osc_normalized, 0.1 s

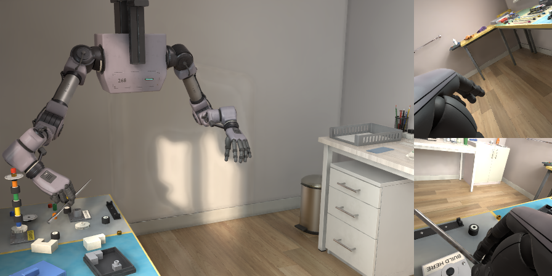R 543 -383 835, -25 33 -91, 77 64 2, 2, tips 15 37 124, 21 55 125, 5 54 125, -12 43 56, -28 40 51. L 402 307 862, 21 -17 -96, -97 4 -22, 96, tips 15 12 123, 26 -105 124, 5 -106 125, -16 -106 122, -40 -102 103. Base. Camera 2037 -574 1379, -88 41 -22, 42 91 0

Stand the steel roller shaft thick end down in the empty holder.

[-0.003, 0.003, 0.010, 0.022, 0.013, -0.028, 1.00, 0.000, 0.000, 0.000, 0.000, 0.000, 0.000, 0.000, 0.000, 0.000, 0.000, 0.000, 0.000, 0.000, 0.000, 0.000, 0.000, 0.000, 0.000, 0.000, 0.000, 0.000, -1.00, 0.000, 0.000, 0.000, 0.000, 0.000, 0.000, 0.000, 0.000, 0.000, 0.000, 0.000, 0.000, 0.000, 0.000, 0.000, 0.000, 0.000, 0.000]
